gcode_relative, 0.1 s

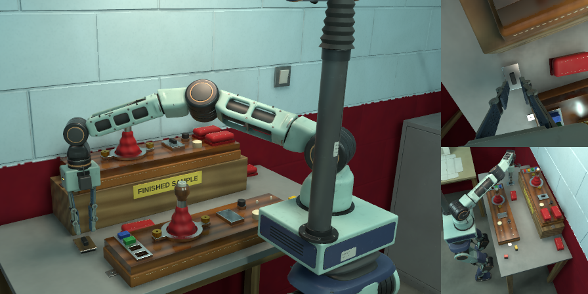R 496 478 71, -2 -1 -100, -7 -100 1, 30. Base. Camera -780 907 751, 77 -55 -32, -57 -82 3

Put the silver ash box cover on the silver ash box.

G91 G1 X-0.5 Y0.3 Z-0.4
